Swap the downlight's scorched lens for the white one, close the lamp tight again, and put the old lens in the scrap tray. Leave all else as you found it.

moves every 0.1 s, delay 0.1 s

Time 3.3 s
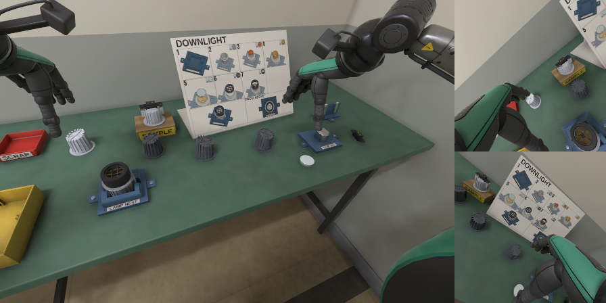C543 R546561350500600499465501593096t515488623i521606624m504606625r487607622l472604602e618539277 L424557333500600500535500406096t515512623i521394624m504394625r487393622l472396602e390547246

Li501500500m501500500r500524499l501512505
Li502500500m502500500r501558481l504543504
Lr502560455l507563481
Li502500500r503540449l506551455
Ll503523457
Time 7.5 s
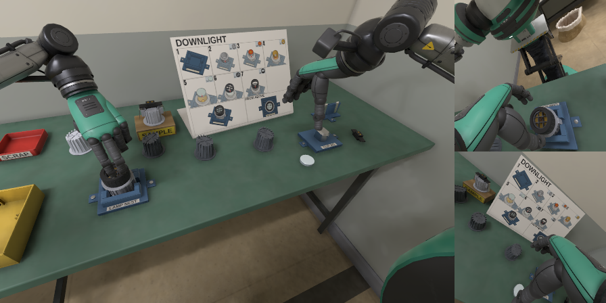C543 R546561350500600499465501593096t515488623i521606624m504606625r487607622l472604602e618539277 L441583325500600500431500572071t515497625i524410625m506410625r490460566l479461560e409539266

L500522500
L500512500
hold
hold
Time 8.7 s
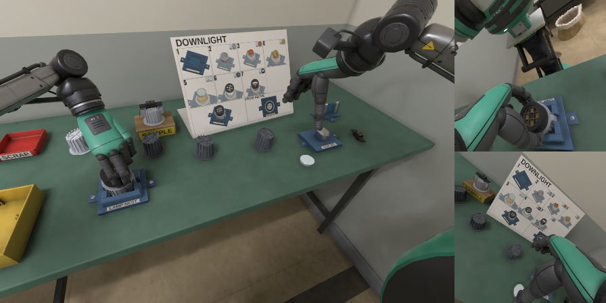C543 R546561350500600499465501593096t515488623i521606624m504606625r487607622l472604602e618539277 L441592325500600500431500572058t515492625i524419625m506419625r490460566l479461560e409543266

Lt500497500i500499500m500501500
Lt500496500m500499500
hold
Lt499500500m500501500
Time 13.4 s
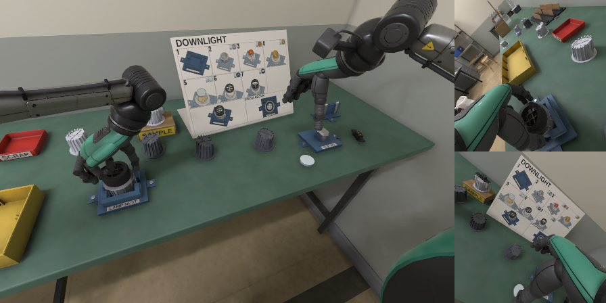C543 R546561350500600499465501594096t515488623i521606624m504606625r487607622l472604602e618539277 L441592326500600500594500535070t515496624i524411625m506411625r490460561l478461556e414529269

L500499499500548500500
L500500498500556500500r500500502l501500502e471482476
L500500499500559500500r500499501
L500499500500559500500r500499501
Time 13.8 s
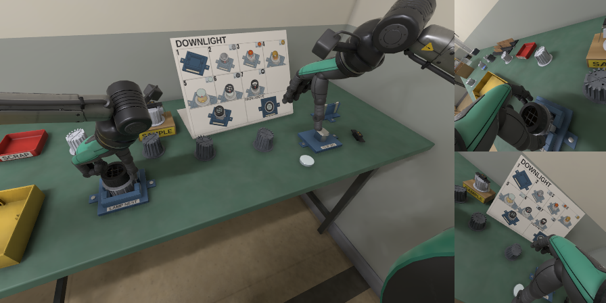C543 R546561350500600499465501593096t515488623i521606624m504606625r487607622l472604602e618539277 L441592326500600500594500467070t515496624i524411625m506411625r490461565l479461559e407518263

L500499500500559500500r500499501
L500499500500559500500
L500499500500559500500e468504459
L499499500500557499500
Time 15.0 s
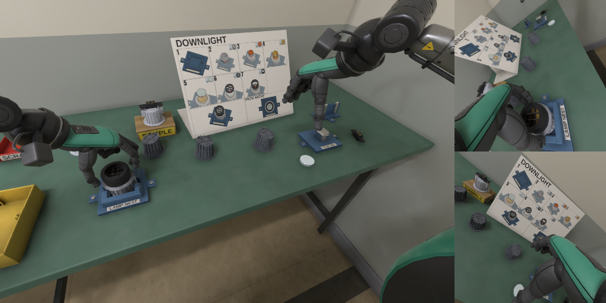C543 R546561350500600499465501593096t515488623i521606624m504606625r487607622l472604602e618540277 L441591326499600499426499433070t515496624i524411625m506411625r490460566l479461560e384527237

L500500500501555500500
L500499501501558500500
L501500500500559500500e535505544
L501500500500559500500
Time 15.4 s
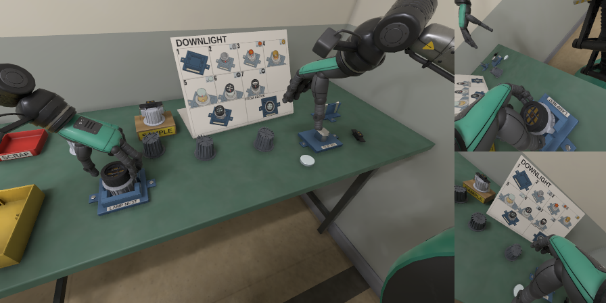C543 R546561350500600499465501594096t515488623i521606624m504606625r487607622l472604602e618539277 L441591325500600500400500503070t515496624i524411625m506411625r490460566l479461560e390537248

L500499500500555501500e542494540
L500500500500548501500t500498500i500501500m500502500
L499499500500531502500t500495500i500505500m500505500
L499499500500514502500
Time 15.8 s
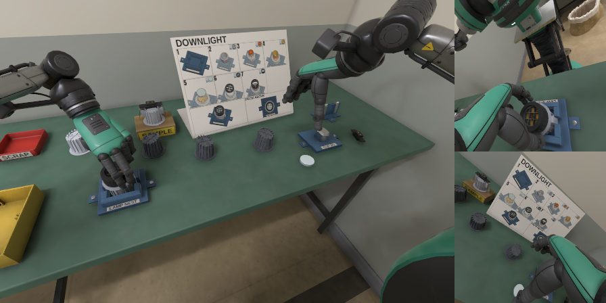C543 R546561350500600499465501594096t515488623i521606624m504606625r487607622l472604602e618539277 L441591325502600500427501568069t515496624i524411625m506412625r490460566l479461560e405537264

Lt500495500i500505500m500505500
Lt500495500i500505500m500505500
Li500505500m500505500
Lt500496500i500505500m500505500
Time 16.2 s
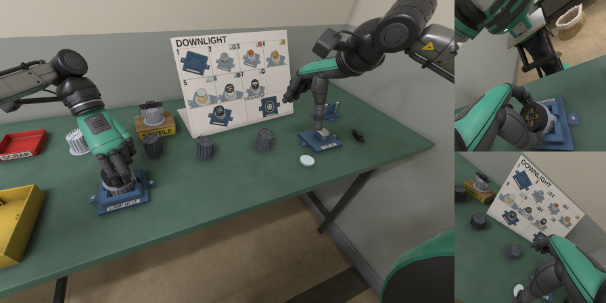C543 R546561350500600499465501593096t515488623i521606624m504606625r487607622l472604602e618539277 L441591325500600500431500572056t515489624i524418625m506418625r490460566l479461560e409537266

Lt500496500i500505500m500500499
L500500500t500491500m500504499r500500499l500500499
Lt501478497i499509499m500510498r500500497l500500498
L500500500500494500500t502467492i498515497m500516496l500500497
L500500500500478500500i498516497m499516496r500500497e483498488
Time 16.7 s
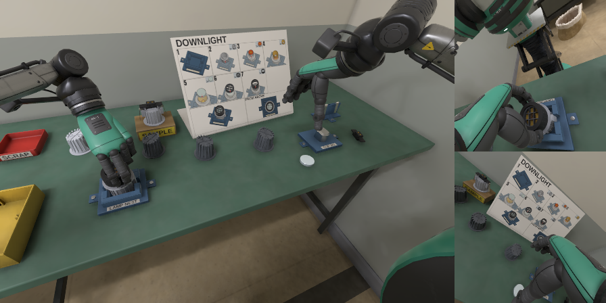C543 R546561350500600499465501593096t515488623i521606624m504606625r487607622l472604602e618539277 L441591325500600500430500572051t516486625i524420626m506420625r491460564l479461558e409536266

L500500500500462500500t502467492i498519497m499519496r500500497l501499497
L499500500500449500500
L499500500500443499500r500500497l501499498e458498457
L499500500500440499500i498518497m500518495r499500497l500500498
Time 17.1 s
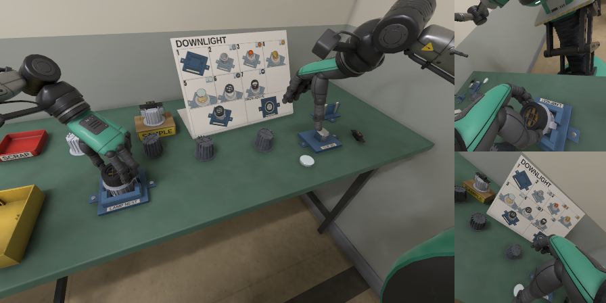C543 R546561350500600499465501593096t515488623i521606624m504606625r487607622l472604602e618539278 L441591325499600500403499524050t515486625i524421625m506420625r491460561l479460555e399537258

L499501500500442500500
L500501500501445500500t503467491r500499497l500500498e476485462
L500501500501448500500e485476472
L499501500500453500500
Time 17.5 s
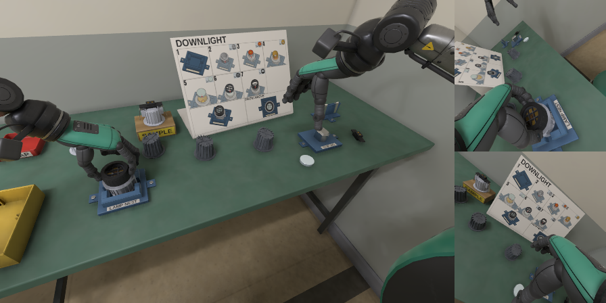C543 R546561350500600499465501593096t515488623i521606624m504606625r487607622l472604602e618539278 L441591325499600500414499448050t515486624i524421625m506420625r490460558l479460553e386533242

L499501501500458500500r499499499l500499499
L500501501500459500500
L500502500500458500500e501490499
L500502500500457500500r500499499l500499499
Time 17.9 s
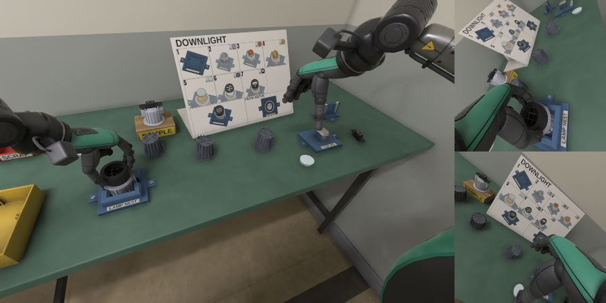C543 R546561350500600499465501593096t515488623i521606624m504606625r487607622l472604602e618539278 L441591325500600500458500409050t516486624i524421625m506421625r490459557l478459552e383524236

L499501501500454500500
L499501501500448500500
L499501501500443500500
L500501501500440501500e529496542
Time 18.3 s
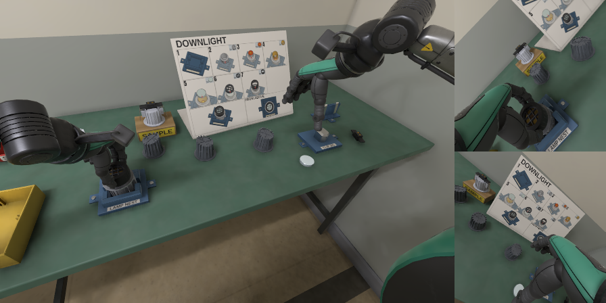C543 R546561350500600499465501593096t515488623i521606624m504606625r487607622l472604602e618539278 L441591326501600500523500403050t516486624i524421625m506421625r490458556l478458551e386523240

L500501501499439501500
L500501500499439501500
L500501500499440500500e538507538
L500501499499440500500e541499534
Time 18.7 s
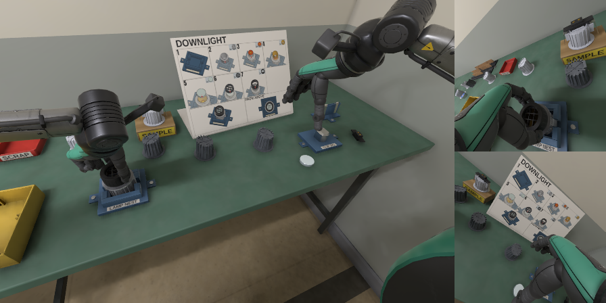C543 R546561350500600499465501594096t515488623i521606624m504606625r487607622l472604602e618539277 L441591326500600501588500452050t515486624i524422625m506421625r490458556l478458551e398523256

L501501499498442500500e543489529
L501501499498448500500e540484522
L501501499499458500500t502477496i499511498m500511498e531491516
L501501499499475500500t500495500i500503500m500503500
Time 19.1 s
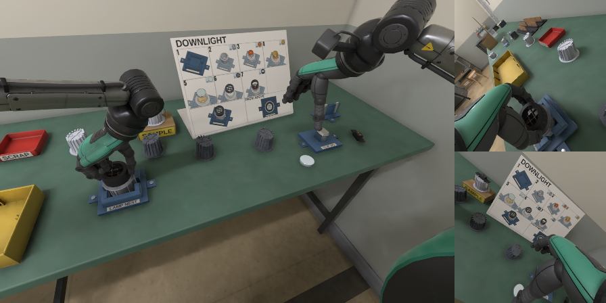C543 R546561350500600499465501594096t515488623i521606624m504606625r487607622l472604602e618539277 L441591326500600501597500525050t515486624i524422625m506421625r490458556l478458551e414519268

Lt500501500i500499500m500499500
L501501500499498499500t500501500i500499500m500499500
Lt501501500i500498500m500498500
Lt501502500i500498500m500498500
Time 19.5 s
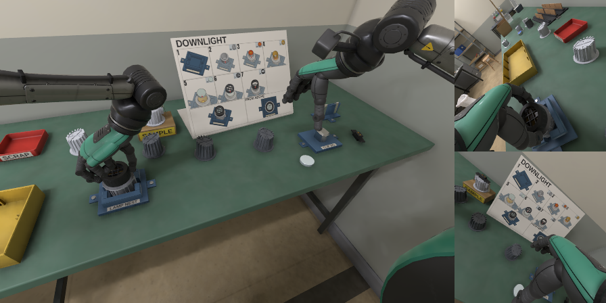C543 R546561350500600499465501593096t515488623i521606624m504606625r487607622l472604602e618539277 L441591326499600500592500539054t514489624i524420626m506419625r490458556l478458551e418519270

Lt501507500i499493500m500494500r500501502l500501501
L501500499t500508500i499490500m500489500r500502506l501503503
Lt500506500i500493500m500492500r500500505l501502505
Lt500502500m500498500r500501503l500501503
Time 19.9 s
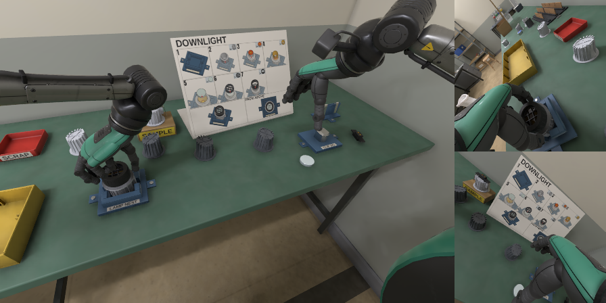C543 R546561350500600499465501593096t515488623i521606624m504606625r487607622l472604602e618539277 L441591326500600500592500539069t515495624i523412626m506410625r490459559l478460553e418519270

L500499500500505500500r500500502l500500502
L500499500500520500500r500500502l500500502
L500500500500537500500r500500502
L499500499500550500500r500500502e477483482
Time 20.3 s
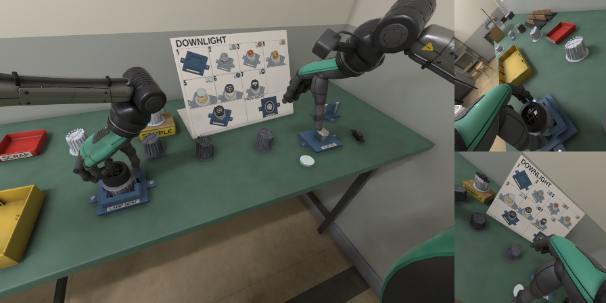C543 R546561350500600499465501593096t515488623i521606624m504606625r487607622l472604602e618539277 L441591326500600500598500522071t515496624i524410626m506410625r490459562l478461556e417518269

L499499499500556500500r500500502l500500502
L500498499500558500500r500500502e468485471
L500499500500559500500r500500502
L500500500500559500500l501500501e463495462
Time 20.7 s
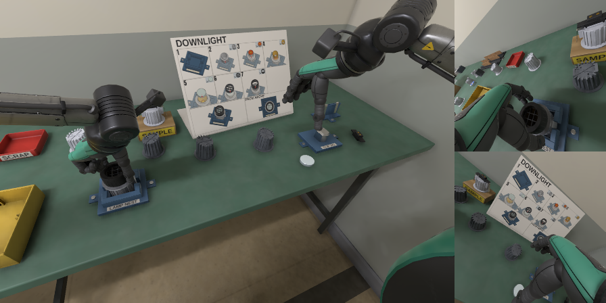C543 R546561350500600499465501593096t515488623i521606624m504606625r487607622l472604602e618540277 L441591326500600499585500447071t515496624i524410626m506410625r490459565l478461558e405512260

L500500500500559499500l501500501
L500500500500559499500e468503460
L499499500501557499500
L499500499500549499500e485501476
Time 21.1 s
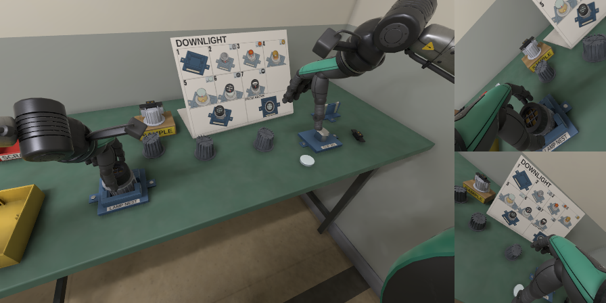C543 R546561350500600499465501593096t515488623i521606624m504606625r487607622l472604602e618539277 L441591325499600499518499402071t515496624i524410626m506410625r490459566l479461559e392512245

L499499500500541499500
L499498501500537499500
L499500501500536499500e491521495
L499499501501536500500e490533497
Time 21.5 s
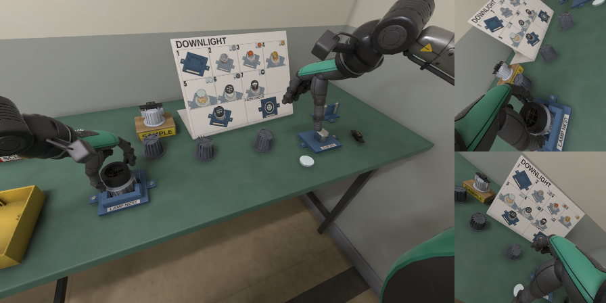C543 R546561350500600499465501593096t515488623i521606624m504606625r487607622l472604602e618539278 L441591325500600499461499408071t515496624i524410626m506410625r490459566l479461559e387514238

L499501500500536500500
L499499500500540500500
L500499500500546499500
L501499499501551499500
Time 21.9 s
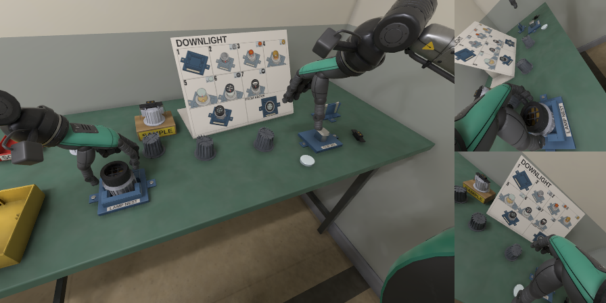C543 R546561350500600499465501593096t515488623i521606624m504606625r487607622l472604602e618539277 L441591325499600499420499440071t515496624i524410626m506411625r490459566l479461559e385525238

L500500499501555499500e521517535
L500500500501558500500
L500500501500560500500
L500500500500558501500e542503543
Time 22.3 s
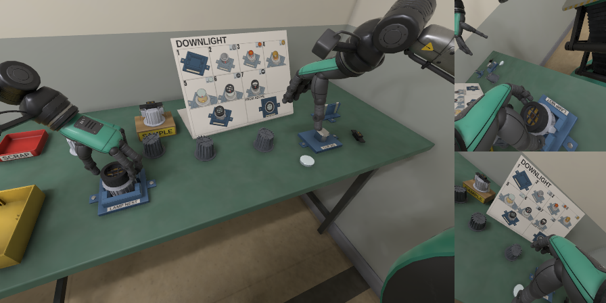C543 R546561350500600499465501594096t515488623i521606624m504606625r487607622l472604602e618539277 L441591325500600500401500513071t515496624i524410626m506411625r490459566l479461559e392533251

L500500500500551501500
L500499500500540501500t500495500i500503500m500504500
L500499500500522501500i500504500m500505500
L499499500500508502500t500495500i500504500m500505500
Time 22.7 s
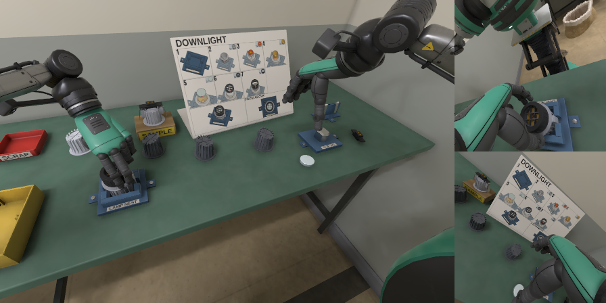C543 R546561350500600499465501594096t515488623i521606624m504606625r487607622l472604602e618539277 L441591325501600500429501570067t515494624i524412626m506412625r490459566l479461559e407535265

Lt500495500i500504500m500505500
Lt500495500i500504500m500505500
Lt500495500i500504500m500505500
Lt500496500i500505500m500505500
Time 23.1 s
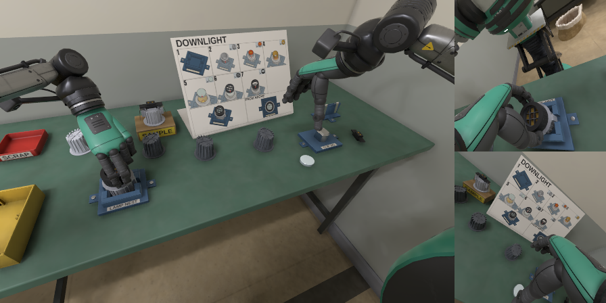C543 R546561350500600499465501593096t515488623i521606624m504606625r487607622l472604602e618539277 L441591325500600500431500572056t515488624i524417626m506418626r490459566l479461559e409535266

Lt500501500i500505500m500500499
Li500501500
Lt501489499i499504499m500505499r500500499l500500499
Lt502475496i499509499m500512498r500500497l500500498
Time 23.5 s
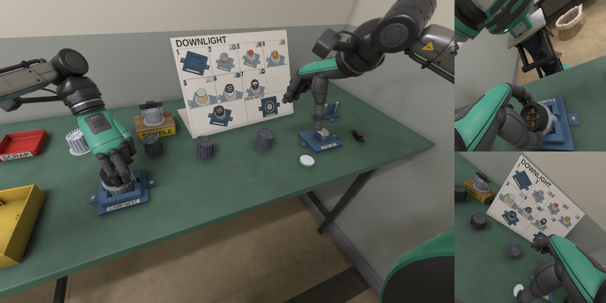C543 R546561350500600499465501593096t515488623i521606624m504606625r487607622l472604602e618539277 L441591325500600500431500572055t515489624i524419626m506418625r490459566l479461559e409534266

L500500500500499500500t502465492i498517497m499517496l501500497
L500500500500487500500t502468493r500500497
L500500500500470500500t502467492i498518497m499519495r500500497l501499497e476497481
L499500499501454500500
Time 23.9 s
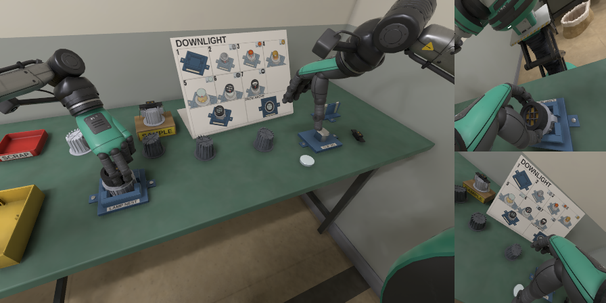C543 R546561350500600499465501593096t515488623i521606624m504606625r487607622l472604602e618539277 L441591325499600500423500564050t515486624i524420625m506420625r490459563l479461557e408535265

L499500499501445500500r500500497l500500498
L500500500500441499500r500500497l500500498e459495455
L500500500500441499500
L500500500500444499500r500499497l500499498e474484461
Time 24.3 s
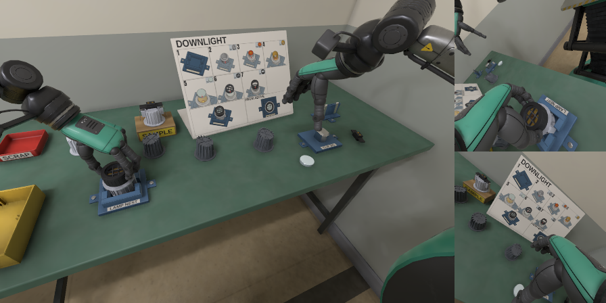C543 R546561350500600499465501593096t515488623i521606624m504606625r487607622l472604602e618539278 L441591325499600500400499494050t515486624i524421625m506421625r490459559l479460554e393533252

L500501500500448500500
L500501501500452500500e491472478
L500501501501457500500r499499499l500499499
L500501501500461500500
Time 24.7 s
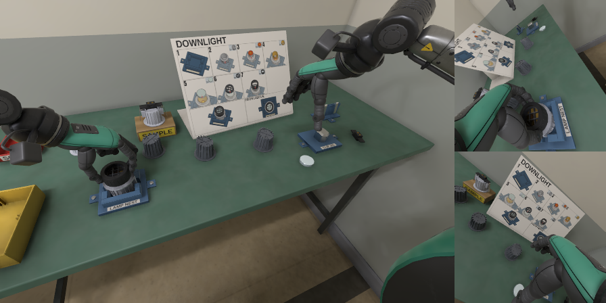C543 R546561350500600499465501593096t515488623i521606624m504606625r487607622l472604602e618539278 L441591326499600500428499430050t515486624i524421625m506421625r490459557l479459552e385525239

L500501500500463500500e503480497
L500502500500462500500e500497501
L500501500500460500500
L499501501500457500500
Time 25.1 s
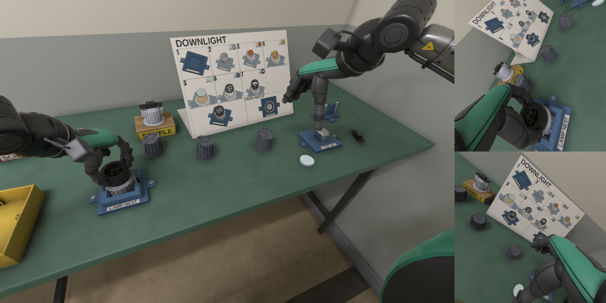C543 R546561350500600499465501594096t515488623i521606624m504606625r487607622l472604602e618539277 L441590325500600500472500404050t515486624i524421625m505421625r490458557l478458551e385517236

L499501501500451500500
L499501501500444500500
L499501501500440501500
L499501501500440501500e534500543
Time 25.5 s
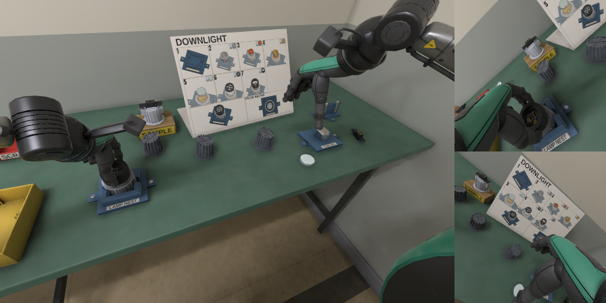C543 R546560350500600499465501594096t515488623i521606624m504606625r487607622l472604602e618539278 L441590325501600500541500409050t515486624i524421625m505421625r490458557l478458551e389517244

L500501501500440501500
L500501501499440500500e538506538
L500501500499439500500
L500501499499441500500e539506530
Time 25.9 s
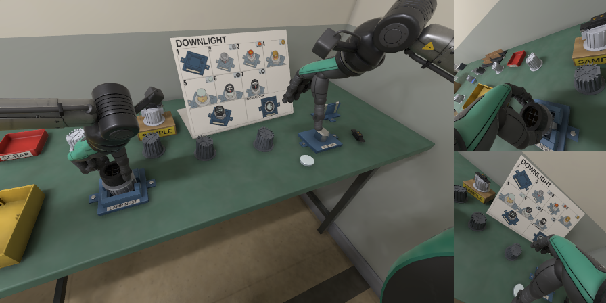C543 R546561350500600499465501594096t515488623i521606624m504606625r487607622l472604602e618539278 L441591326501600501595500468050t514487624i523422625m505421625r490458557l478458551e403518260

L501501499498447500500e537500524
L501500499498456500500
L501497499499473500500
L501494499
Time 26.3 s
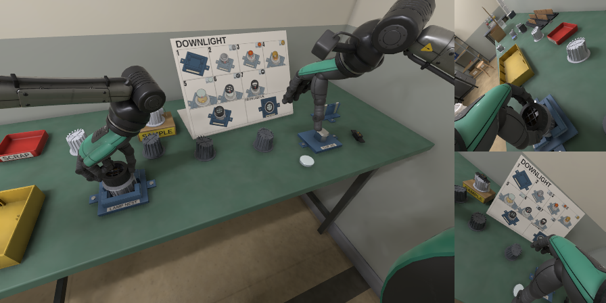C543 R546561350500600499465501594096t515488623i521606624m504606625r487607622l472604602e618539277 L441591326500600500593500536050t514487624i523422625m505421625r490458557l478458551e416520269

L501494500
hold
hold
hold
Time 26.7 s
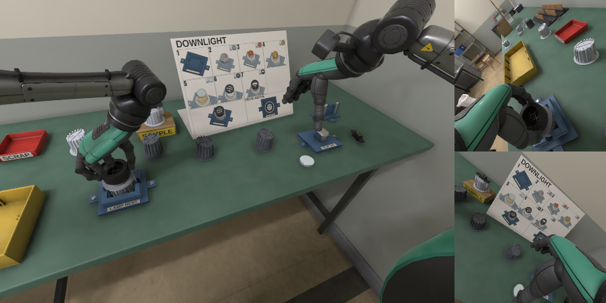C543 R546561350500600499465501593096t515488623i521606624m504606625r487607622l472604602e618539277 L441589326500600500592500539050t514487624i523422625m505421625r490458557l478458551e417520270

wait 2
Ri501500500r500489501l500498501 L500499499
Ri502500500m501500500r500458494l502476507
Rm502500500r502436467l506446496
Ri502500500m502500500r503447447l507438468 Lt502465491m501517495r500499499
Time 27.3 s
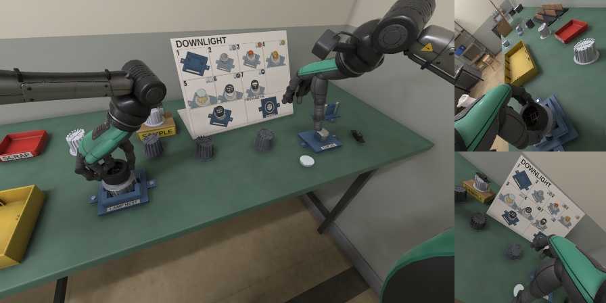C543 R546561350500600499465501593096t515488623i522605624m504606625r487579621l473591608e618539277 L441589326500600500592500539050t514487624i523422625m505421625r490458557l478458551e417520269

Rr502475452l504461454
Rl501487464
Rl501500485
Rl501500497
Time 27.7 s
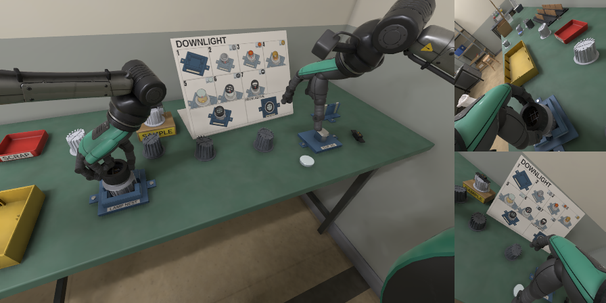C543 R546561350500600499465501594096t515488623i524605624m506606625r490540568l478539564e618539277 L441589326500600500592500539050t514487624i524422625m507421625r490457556l478458551e417520269

Rr500500499l501500498
Re498510503
Rl500500498e496517505 Le501497500
Rl500500498e494522506
Ri500498501l500500498e493522506
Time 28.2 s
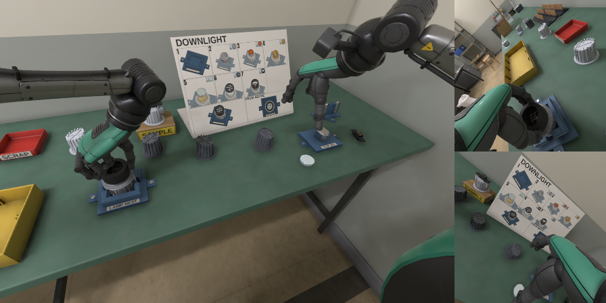C543 R546560350500600499465501593096t515488623i524605624m506606625r490540566l479539562e617542278 L441589325500600500592500539050t514487624i524422625m507421625r490457556l478458551e417520269

R492502497501499500500t500506501i500491501m500494500e493516507 L500494499
R480504494503497500500t500511501i500486501m500488500e495506507 L500484499
R468505492503496501500t500511501i500488500m500488500e496493509 L498475499e501480495
R461506490502495501500t500512500i500496500m500488500e488502517 L495474497t504465491e500477493
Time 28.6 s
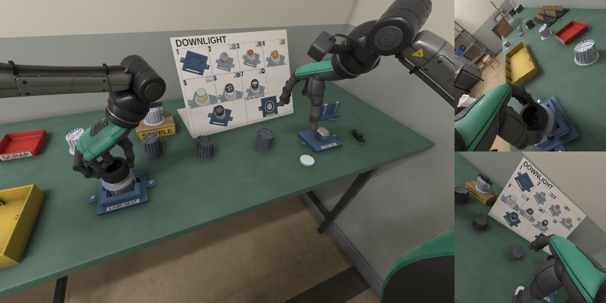C543 R542561349500600501463499593090t515493624i524596626m506601625r490540566l478539560e615549281 L441586325500600500592500539050t514487624i524422625m507421625r490457556l478458551e417518269

R457507490501495501500t500506500i500496500m500495500 L490476493e495479490
R450509489500494500500t500505500m500495500 L476482485e484476481
R445510488500493500500t500506501i500496500r500501499l501500499 L460489476e476470471
R442510486500492500500t500502500i500499500r500501500l501500500 L450494469e468475464
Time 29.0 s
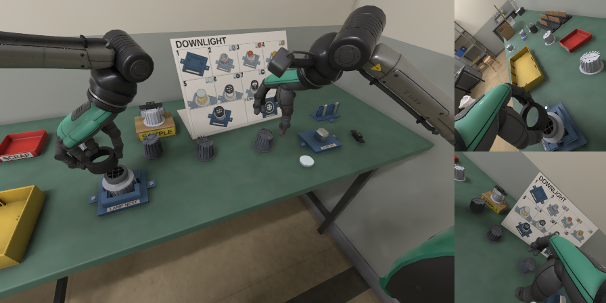C543 R525565345499600503456497590071t515504624i524589626m506590625r490540566l478539560e606555291 L436577323499600500592500539050t514487624i524422625m507421625r490457556l478458551e414509264

R442509486500492500500 L448494467e464485461
R443510486500492500500 L449495467e464494461
R443510486500493500500t500499500 L450495468e466498459
R443509487500493501500 L450494469e469499457
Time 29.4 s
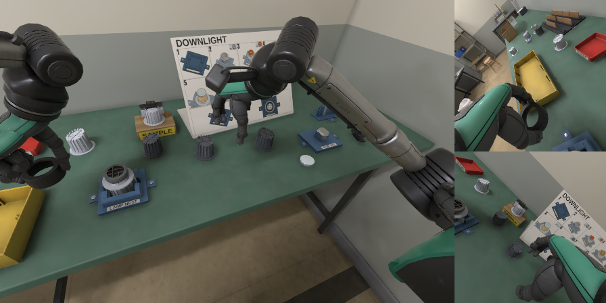C543 R502569340499600502446498584067t515506624i524588626m506588625r490541566l479539560e588563302 L416574310500600500592500539050t514487624i524422625m507421625r490457556l478458551e401501249

R443510486500493501500 L450496468e469508456
R443510487500492501500 L450495469
R443510486500492500500 L451496469
R444510487501492500500 L459495475
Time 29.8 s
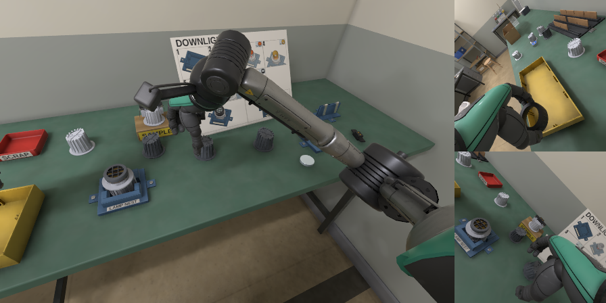C543 R479573334499600502438498578068t515505624i524588626m506588625r490541566l479539560e569567308 L396573297500600500592500539050t514487624i524422625m507421625r490457556l478458551e388504231

R444510487501493501500e455502502 L470497481
R444510487500493501500e455502499 L484498490
R446509488500493501500e456500498
R455508490500494501500e465498497 L500500500
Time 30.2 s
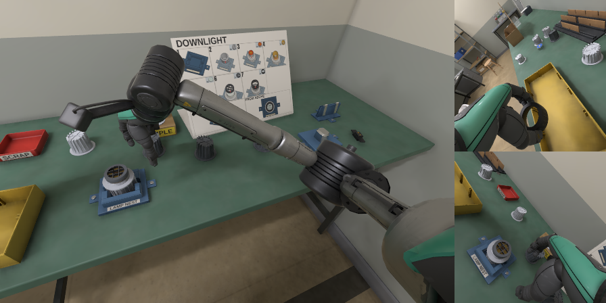C543 R455577329499600502430498571068t515505624i524588626m506588625r490541566l479539560e550567310 L383571289500600500592500539050t514487624i524422625m507421625r490457556l478458551e383508219

R467507493500495501500e476494499
R482503496e489493501
hold
R500499500
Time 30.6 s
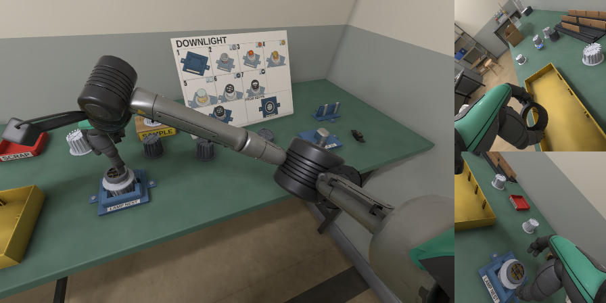C543 R441580325499600502425498566068t515505624i524588626m506588625r490541566l479539560e539565310 L382572289500600500592500539050t514487624i524422625m507421625r490457556l478458551e383508219

hold
hold
R501511498
R501521497
